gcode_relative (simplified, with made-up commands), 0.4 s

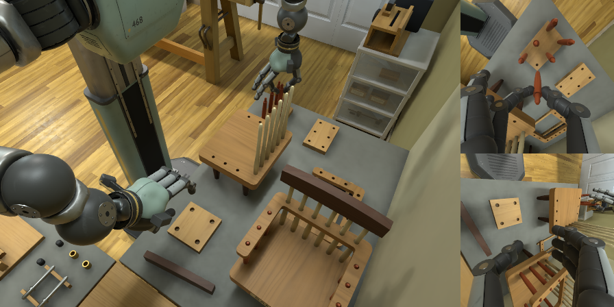R 428 -318 262, 0 64 -77, 0 77 64, 46, tips 0 -32 145, 23 32 146, 0 32 146, -23 31 146. L 426 194 186, 1 0 -100, 78 62 1, 8, tips 0 14 144, 23 -81 144, 0 -11 146, -23 -81 144. Base. Camera 694 -522 823, -33 52 -79, 84 54 0

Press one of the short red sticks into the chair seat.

T1 G91 G1 X-0.3 Y0.3 Z0.2 A0.0 B0.0 C0.0 S46.5
T2 G91 G1 X3.7 Y-31.9 Z62.8 A-0.3 B0.4 C4.1 S0.0
